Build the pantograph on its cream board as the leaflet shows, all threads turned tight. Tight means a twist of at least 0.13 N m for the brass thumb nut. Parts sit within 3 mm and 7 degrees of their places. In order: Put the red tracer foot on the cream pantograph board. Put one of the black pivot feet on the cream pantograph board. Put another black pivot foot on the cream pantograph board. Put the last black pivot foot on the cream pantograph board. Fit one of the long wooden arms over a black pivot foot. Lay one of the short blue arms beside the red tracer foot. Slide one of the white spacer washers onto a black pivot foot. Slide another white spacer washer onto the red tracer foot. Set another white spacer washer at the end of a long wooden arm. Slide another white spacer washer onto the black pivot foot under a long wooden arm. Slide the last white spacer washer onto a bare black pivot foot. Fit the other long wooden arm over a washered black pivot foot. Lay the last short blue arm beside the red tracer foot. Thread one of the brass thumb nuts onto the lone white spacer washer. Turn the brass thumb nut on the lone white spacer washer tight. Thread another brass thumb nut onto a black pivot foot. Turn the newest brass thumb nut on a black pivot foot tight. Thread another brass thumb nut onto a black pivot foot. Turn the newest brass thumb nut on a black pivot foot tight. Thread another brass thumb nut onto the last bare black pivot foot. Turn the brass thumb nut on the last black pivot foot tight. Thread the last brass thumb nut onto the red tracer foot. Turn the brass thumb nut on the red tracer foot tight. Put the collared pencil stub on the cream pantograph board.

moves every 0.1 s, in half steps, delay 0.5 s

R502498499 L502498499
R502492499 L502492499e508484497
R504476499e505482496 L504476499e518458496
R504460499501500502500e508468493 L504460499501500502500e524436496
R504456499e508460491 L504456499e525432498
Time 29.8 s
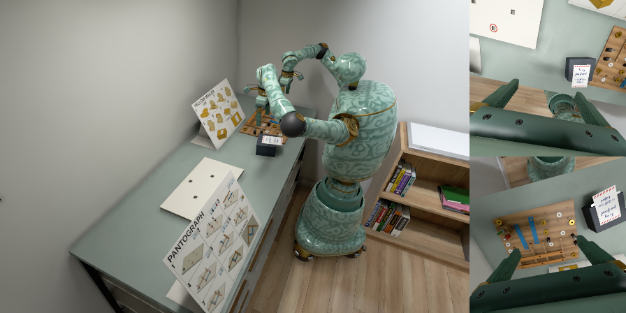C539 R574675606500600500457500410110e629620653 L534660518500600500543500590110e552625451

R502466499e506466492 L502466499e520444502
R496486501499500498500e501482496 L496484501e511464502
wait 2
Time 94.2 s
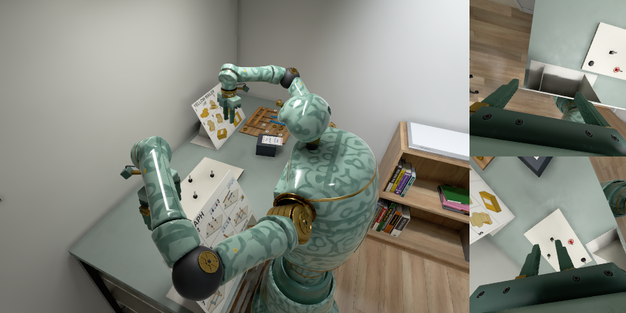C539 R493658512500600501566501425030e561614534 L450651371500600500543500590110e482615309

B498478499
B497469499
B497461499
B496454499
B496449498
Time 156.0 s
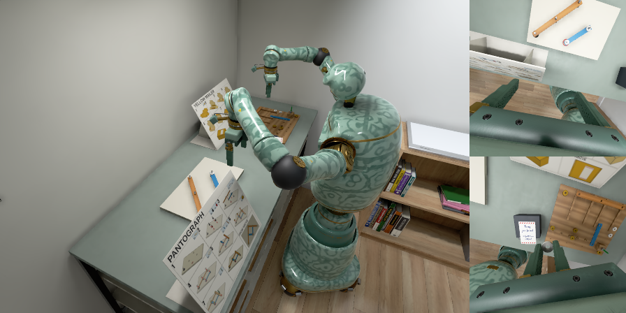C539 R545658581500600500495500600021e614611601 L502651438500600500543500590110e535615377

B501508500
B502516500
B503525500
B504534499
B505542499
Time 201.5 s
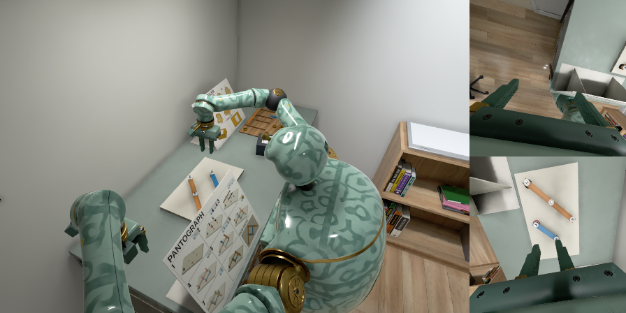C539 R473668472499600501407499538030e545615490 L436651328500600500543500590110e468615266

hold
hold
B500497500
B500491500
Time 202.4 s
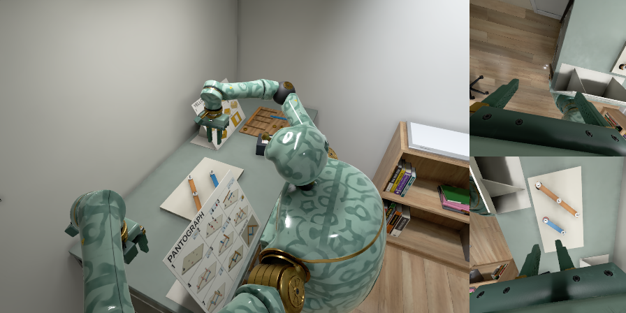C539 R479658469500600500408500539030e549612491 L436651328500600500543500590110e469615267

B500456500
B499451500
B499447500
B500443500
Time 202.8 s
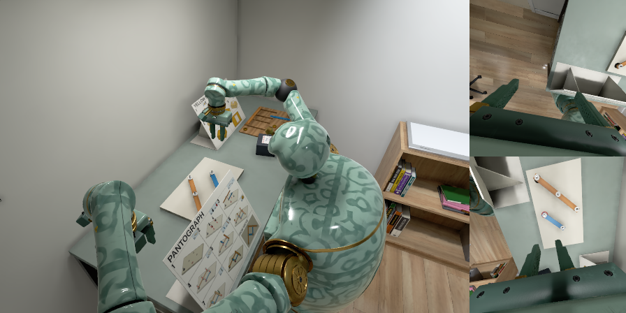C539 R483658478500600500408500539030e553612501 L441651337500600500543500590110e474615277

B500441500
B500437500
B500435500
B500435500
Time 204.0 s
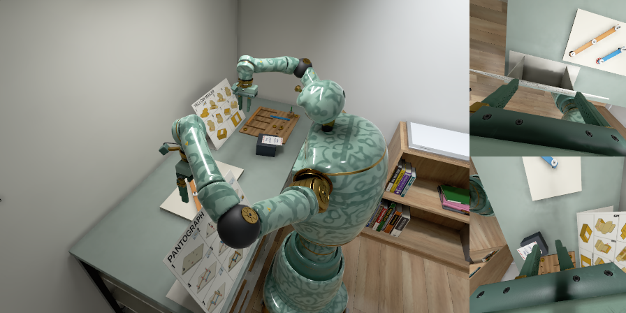C539 R515658544500600500408500539030e586612568 L472651402500600500543500590110e506615344

B500450500
B500454500
B499459500
B500465500
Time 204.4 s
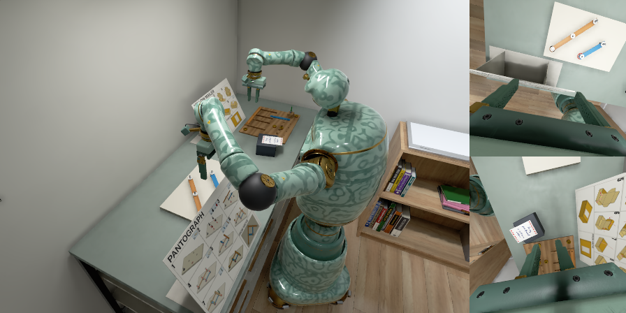C539 R526658568500600500408500540030e597612591 L484651427500600500543500590110e517615367

B500471500
B500476500
B500482500
B500488500
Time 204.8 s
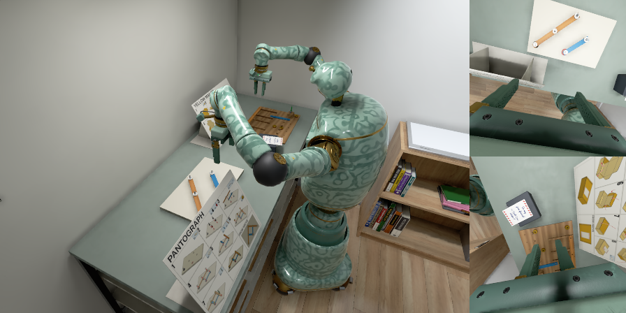C539 R535658587500600500408500540030e606612609 L493651445500600500543500590110e526615385

hold
hold
hold
R498512507
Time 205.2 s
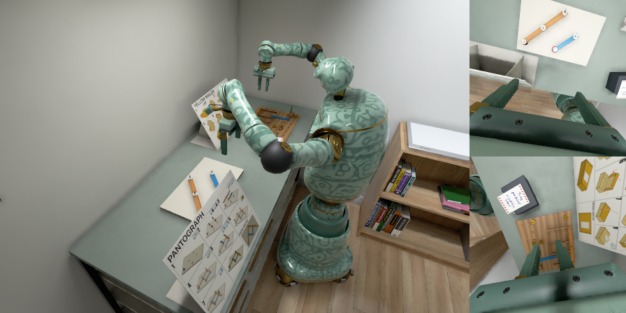C539 R540658597500600500408500540030e610612619 L498651456500600500543500590110e530615395

R494530521
R487560536
R481584549500502500500
R478604558
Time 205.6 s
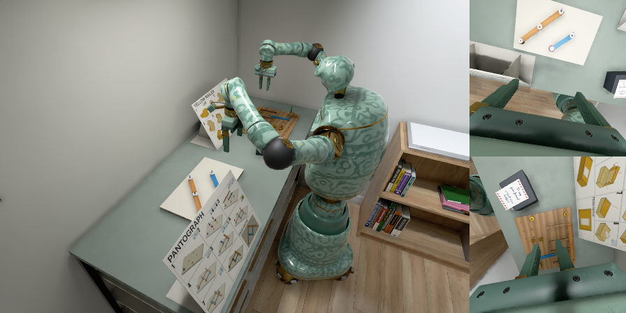C539 R541658599500600500408500540030e611612620 L499651457500600500543500590110e531615396

R477612563
R478614565
R478614565501502502500
R477614563
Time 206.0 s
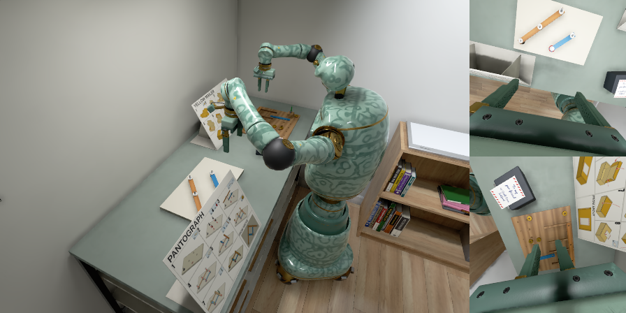C539 R539667604500600500408500540030e609618622 L499651458500600500543500590110e531615396

R477614563503502501500
R476608561
R479596556
R483570542501502502500
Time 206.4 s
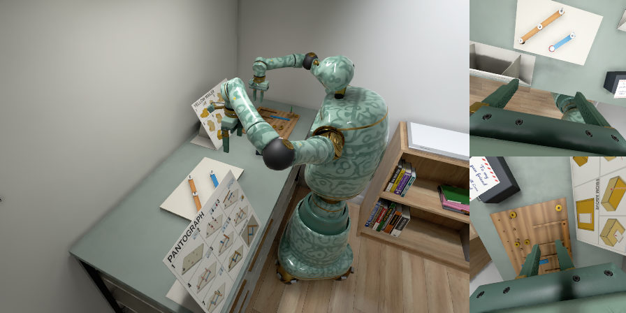C539 R535691617500600500409500540030e606630624 L499651458500600500543500590110e531615396

R488542527
R494518513
R499504503
hold
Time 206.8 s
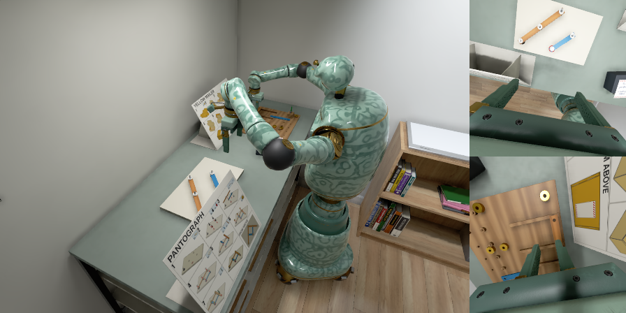C539 R530714630501600500409500542030e599643622 L499651458500600500543500590110e531615396

hold
R501506502
R503514501
R502524499
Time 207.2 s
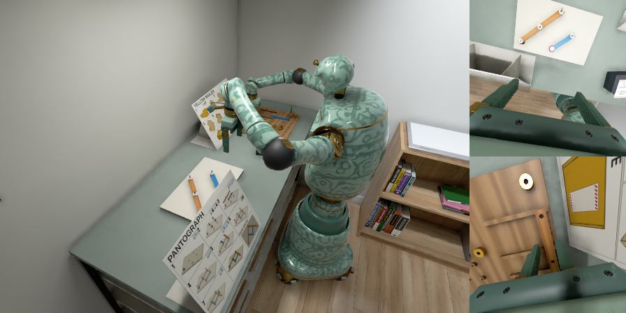C539 R528722635500600500409500542030e596647621 L499651458500600500543500590110e531615396

R502528499
R502526499
R500518500
R500508500
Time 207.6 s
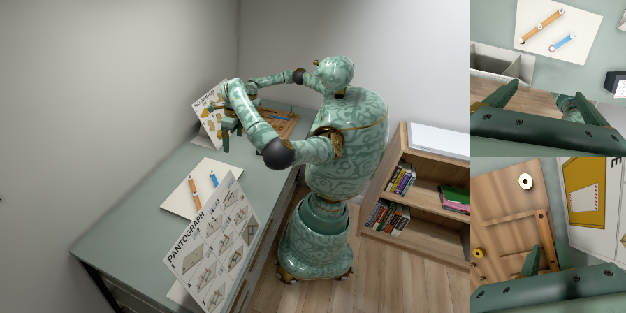C539 R528723635500600501409500542030e596648621 L499651458500600500543500590110e531615396

hold
hold
R502500499500500500470
hold
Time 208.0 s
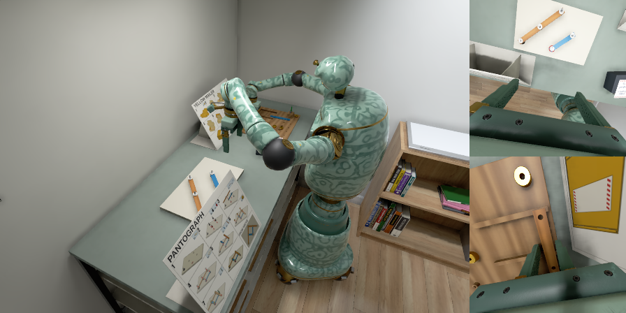C539 R528729635500600501409500542030e596651620 L499651458500600500543500590110e531615396

hold
hold
hold
hold
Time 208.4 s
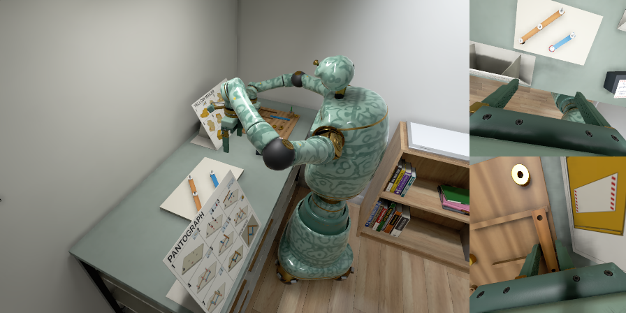C539 R528730635500600501409500542028e596651620 L499651458500600500543500590110e531615396

R501486497
R503468495
R507440483
R512418468
R518400454500498500500
R522394446499496498500
R524392441499496498500
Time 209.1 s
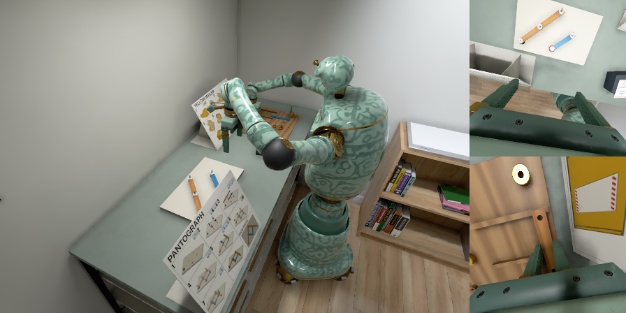C539 R528728635500600501409500542021e596649621 L499651458500600500543500590110e531615396

R524392439
R523390437499498498500
R524392439499496498500
R524392439
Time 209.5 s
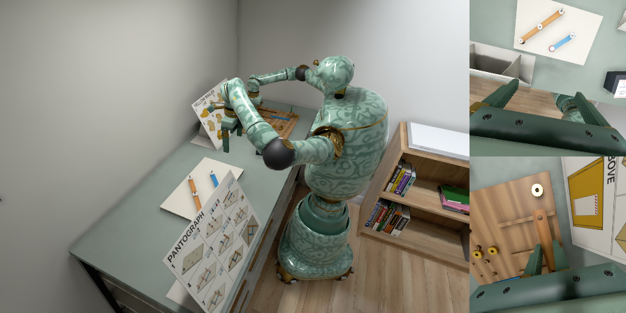C539 R531710628499600501409499541021e603638624 L499651458500600500543500590110e531615396

R524394439499496498500
R522396440
R518406447
R514428461497498499500
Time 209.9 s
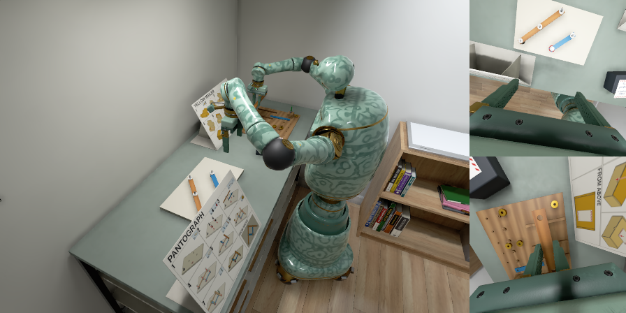C539 R535688615499600501408499540021e608626624 L499651458500600500543500590110e531615396

R511454475
R504478488
R501492496500500500500
hold
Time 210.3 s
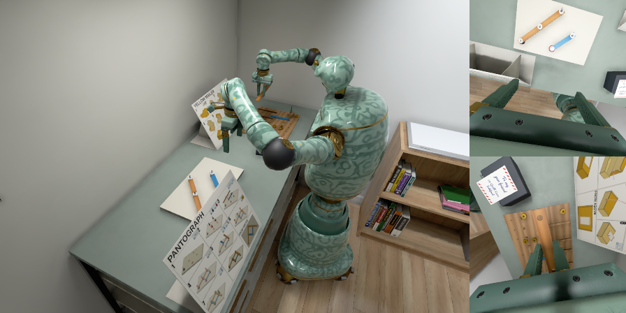C539 R540667603500600501407499538021e610615621 L499651458500600500543500590110e531615396

hold
hold
B500503500
B500510500
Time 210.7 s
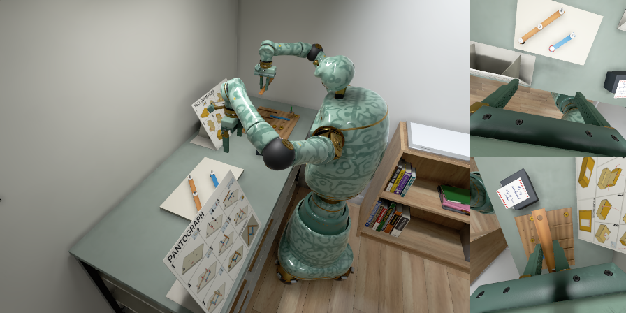C539 R541658599500600500407500537021e610612620 L499651458500600500543500590110e531615396

B500519500
B500527500
B500534500
B500540499
B500546499
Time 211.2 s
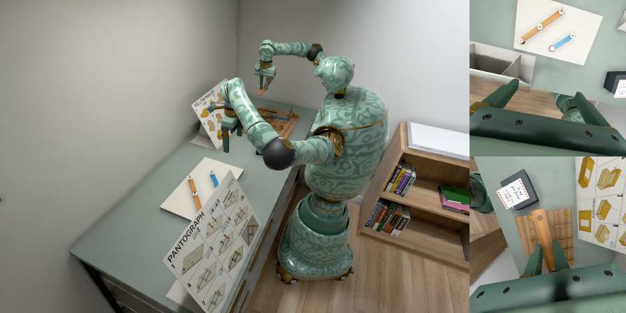C539 R541658598500600500407500537021e609612618 L499651457500600500543500590110e530615394

B500551499
B500555500
B500559499
B500560499
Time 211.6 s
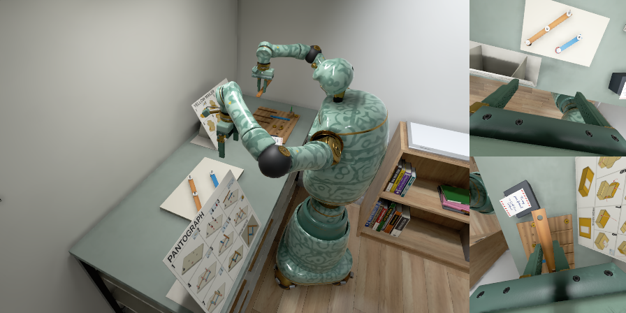C539 R536658587500600500407500537021e604612606 L493651446500600500543500590110e524615382

B500560499
B500560500
B500559500
B500557499
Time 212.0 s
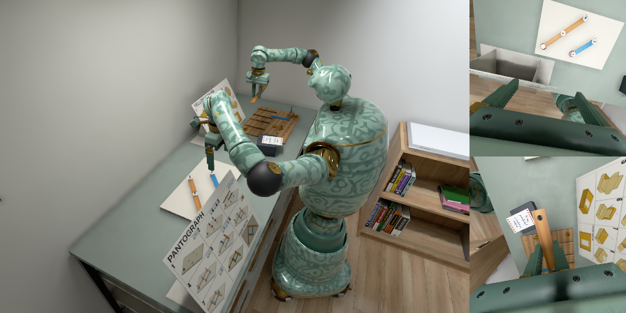C539 R526658568500600500407500537021e594612585 L484651426500600500543500590110e514615362

B500553499
B500549500
B500543500
B500538500
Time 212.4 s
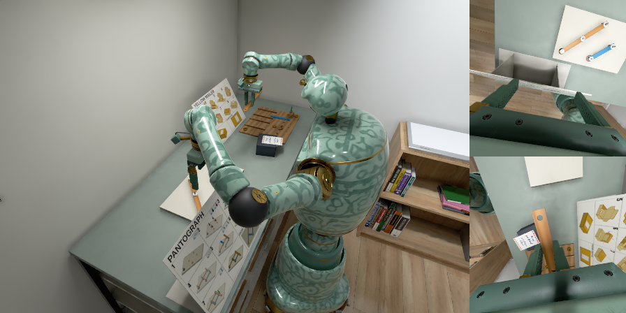C539 R515658545500600500407500537021e583612562 L473651404500600500544500590110e503615339

R503500501 B500530499
B500523499
B500515500
hold
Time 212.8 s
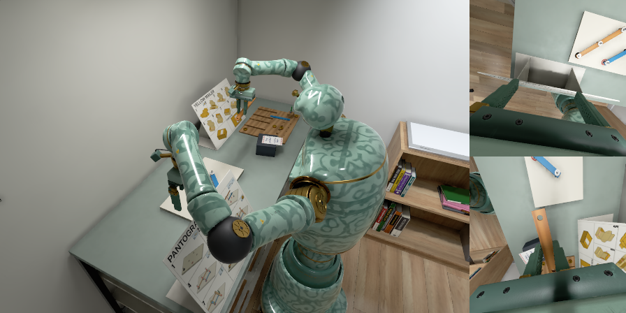C539 R506658525500600500407500537021e574612544 L463651384500600500544500590110e494615320

hold
hold
hold
hold
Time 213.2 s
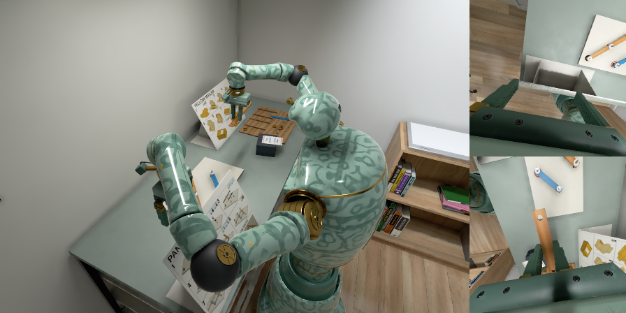C539 R501658515500600500407500538021e570612535 L458651374500600500544500590110e489615311

R491512493500506500500
R478530486503514501500
R458556476503524501500
R440580466505532502500
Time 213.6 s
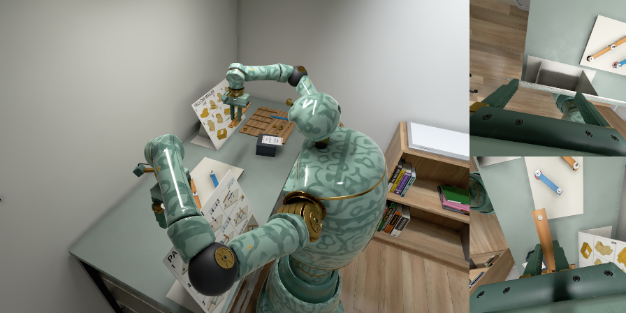C539 R501658514500600500407500538021e570612534 L458651373500600500544500590110e489615311

R429596459505538502500
R426604458506542504500
R426604458505542507500
R425608456505542507500
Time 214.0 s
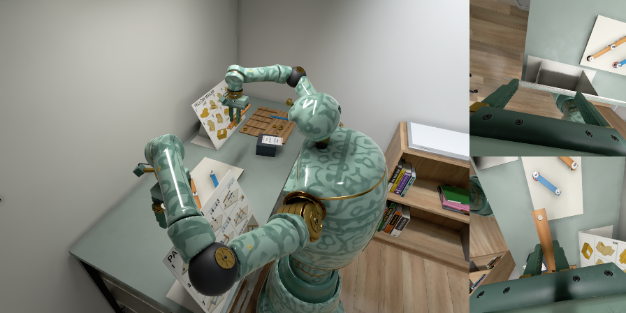C539 R498663512500600501410499544021e565615534 L458651373500600500544500590110e489615311

R424608457505544507500
R425606456505544507500
R429600459505540507500
R434592462505536507500
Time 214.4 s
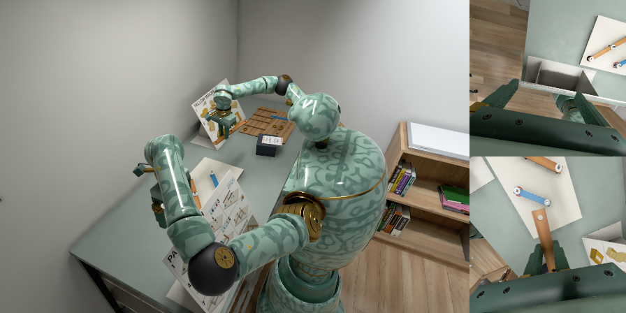C539 R483683504500600505426496567021e549626528 L457651373500600500544500590110e489615311

R450568471505528507500
R466542482502520506500
R485518493
R495504498
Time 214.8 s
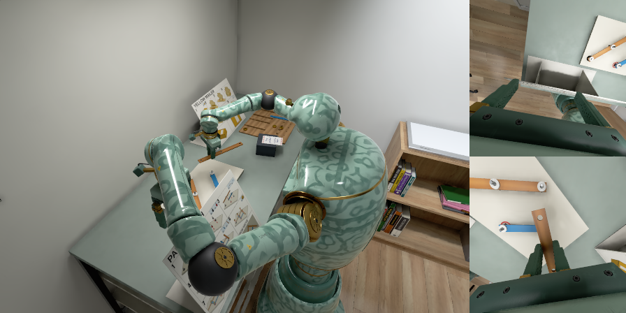C539 R468705495498600508450492586021e534640516 L457651373500600500544500590110e489615311

hold
hold
hold
R502504499
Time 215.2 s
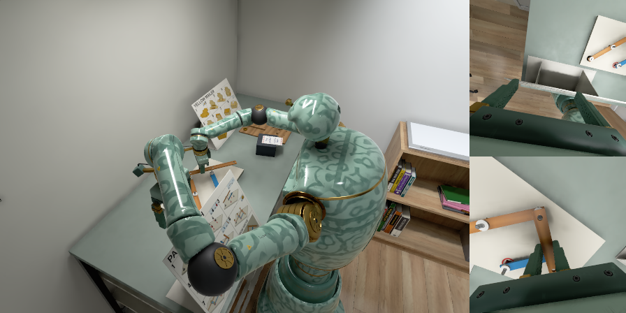C539 R458718489497599511466489594021e527648506 L457651373500600500544500590110e489615311

R502510499
R502512499
R500510500
R500510500
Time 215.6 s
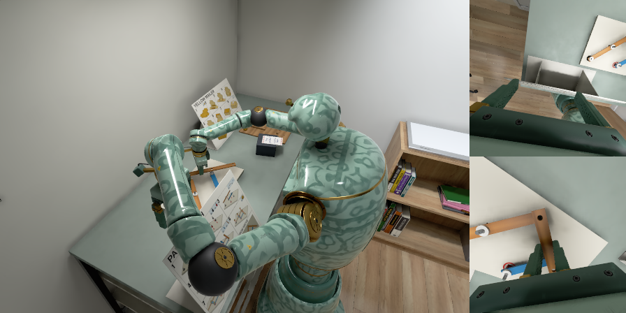C539 R458718489496599511466489594021e527648506 L457651373500600500544500590110e489615311

R501510497
R501510497
R502508499
R502506499495500498500
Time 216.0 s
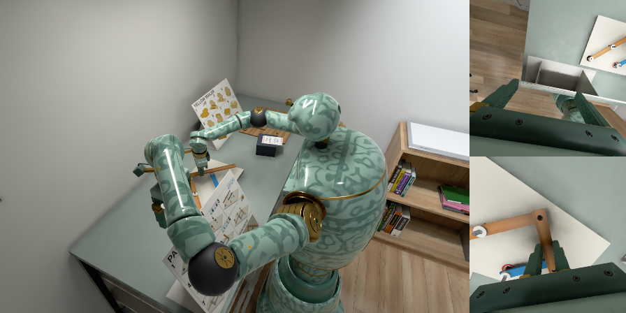C539 R458721489496599511466489594021e527649506 L457651373500600500544500590110e489615311

R503506501487500494500
R503506501485500493500
R503506501487500494500
hold
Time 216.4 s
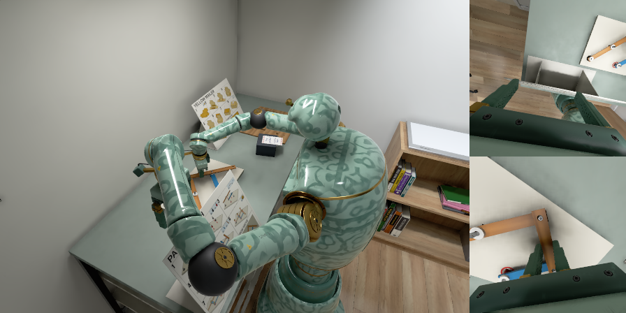C539 R458723489496599511466489593021e527651506 L457651373500600500544500590110e489615311

hold
hold
R503500501507500502500
R503498501514500504500
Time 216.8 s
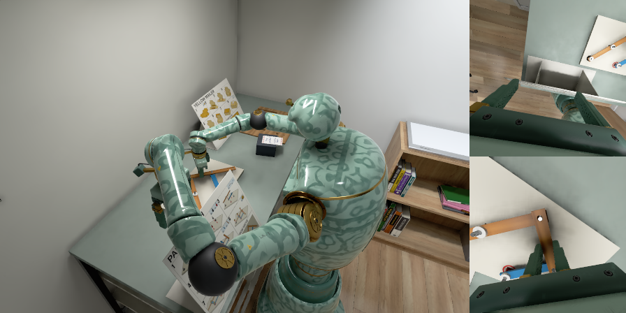C539 R458723489499600501466498594021e527652506 L458651373500600500544500590110e489615311

R502496499511500502500
hold
R502500499
R502504499
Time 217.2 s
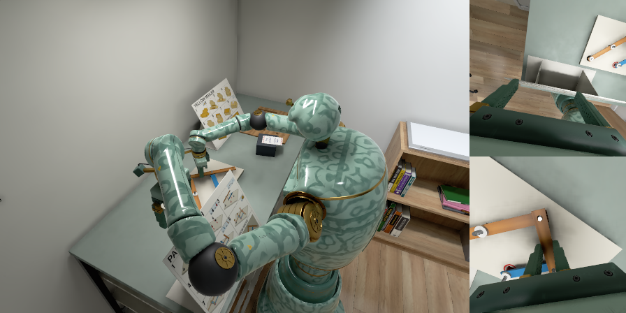C539 R458723489499600502466497594021e527652506 L457651373500600500544500590110e489615311

R502504499497500499500
R500502500493500498500
R500502500490500497500
R500502500489500498500
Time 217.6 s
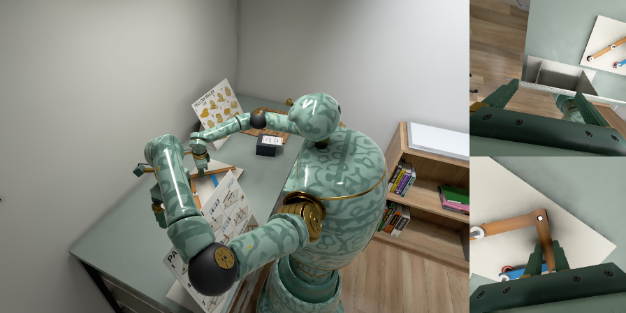C539 R458723489497600507466492594021e527651506 L457651373500600500544500590110e489615311

R500502500
hold
hold
R500502500500500500510
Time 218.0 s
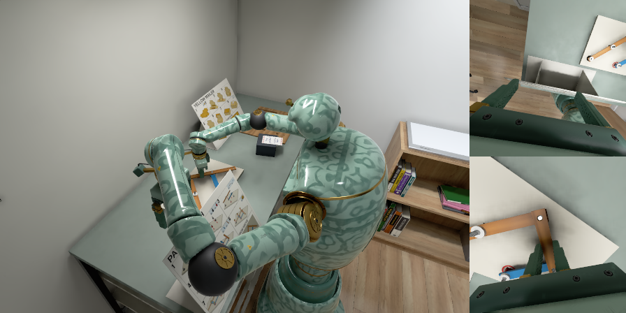C539 R458724489500600504466496594021e527652505 L457651373500600500544500590110e489615311

R500502500500500500509
hold
R500498500499500503500
R502490499
R502478499500500500500
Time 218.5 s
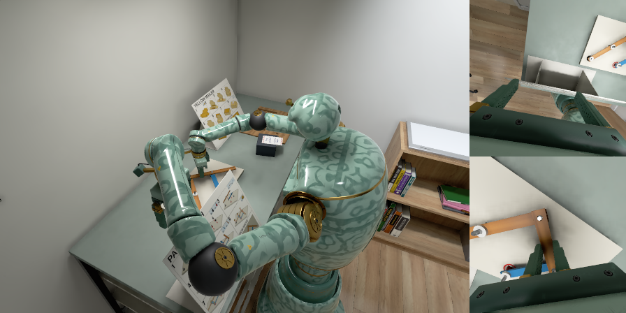C539 R458724489500600501466499594021e527652505 L457651373500600500544500590110e489615311

R508456504500502500500
R518430511500504500500
R537410521500508500500
R555402530500514500500
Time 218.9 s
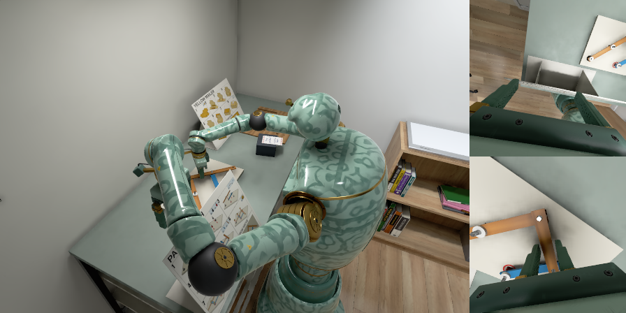C539 R458724489500600500466499594030e527652506 L457651373500600500544500590110e489615311

R567400536499516498500
R573404538499518498500
R576406541499518498500
R576406543499518498500
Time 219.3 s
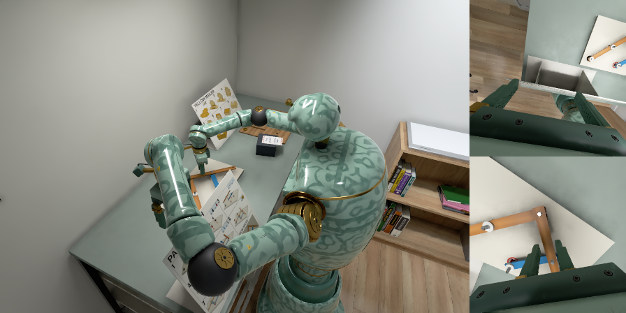C539 R461713490500600501468499595030e531644512 L457651373500600500544500590110e489615311

R576404541499518498500
R575404540499518498500
R573406540499518498500
R571408539501516497500
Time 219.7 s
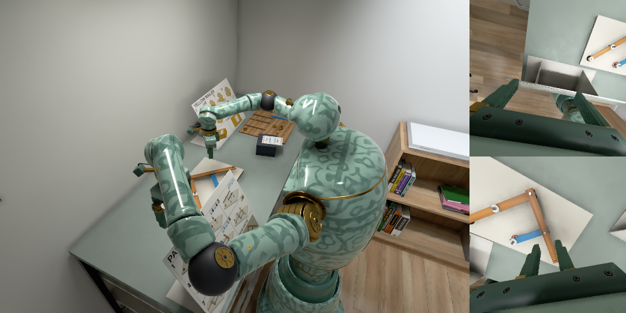C539 R474693498499600501480499598030e544631525 L457651373500600500544500590110e489615311

R560424532501514497500
R544444523499510498500
R525468512499506498500
R510486505
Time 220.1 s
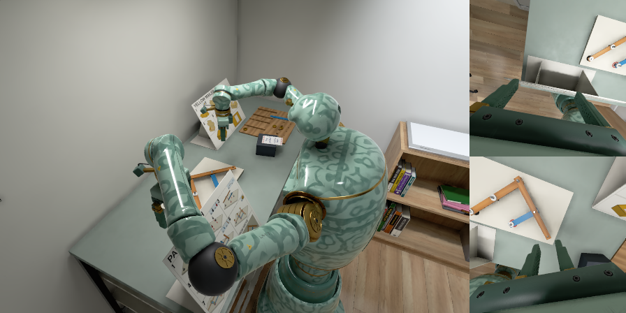C539 R489673507499600500492500600030e560621533 L457651373500600500544500590110e489615311

hold
hold
hold
B500498500
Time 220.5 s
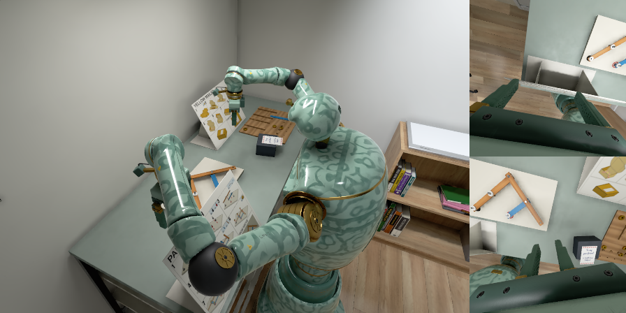C539 R500659513499600500501500600030e569615535 L458651373500600500544500590110e489615311

B498492500
B497482500
B495473501
B493464501
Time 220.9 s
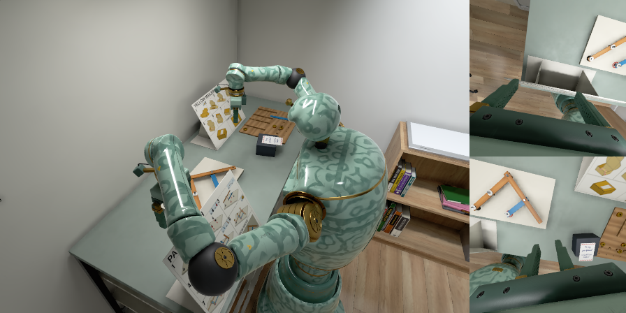C539 R501658513500600501502499600030e569615535 L457651373500600500544500590110e489615311

B492457501
B491452501
B491448502
B490446502
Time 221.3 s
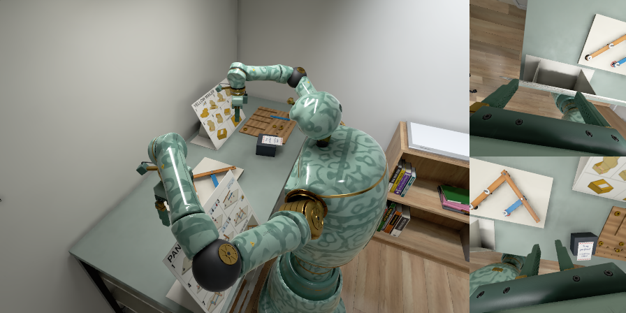C539 R504658518500600501502499600030e572615540 L461651378500600500544500590110e493615316

B490445501
B490446501
B491449501
B492454501
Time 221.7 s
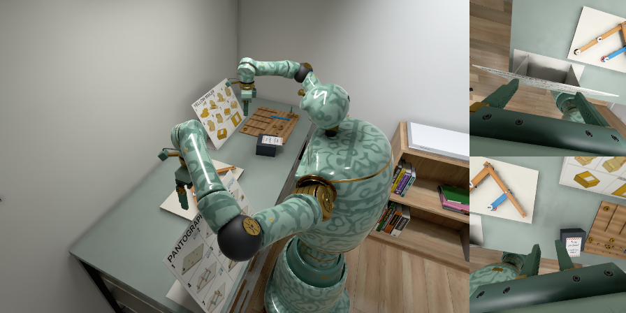C539 R516658534500600501501499600030e584615556 L473651394500600500544500590110e505615332

B493460501
B494468501
B495476501
B497486500
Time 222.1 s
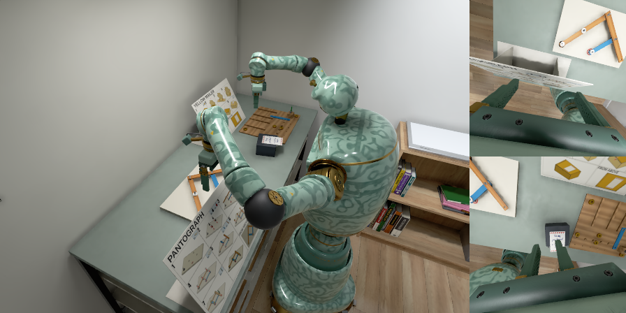C539 R529658553500600500501500600030e597615575 L487651412500600500543500590110e519615350

hold
hold
hold
hold
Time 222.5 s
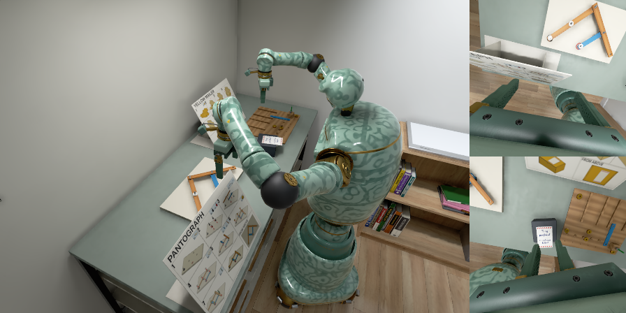C539 R537658564500600500501500600030e605615587 L496651424500600500543500590110e528615362

hold
R508502512500502500500
R515506527500504500500
R529520554500506500500
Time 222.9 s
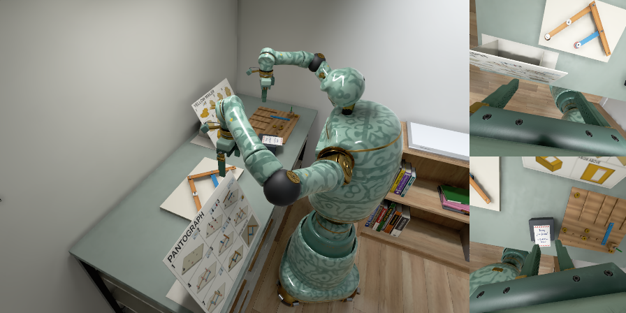C539 R538658565500600501501499600030e606615588 L496651424500600500543500590110e528615363

R541538577500510500500
R546560588500512500500
R547572590500512500500
R546578588500510500500
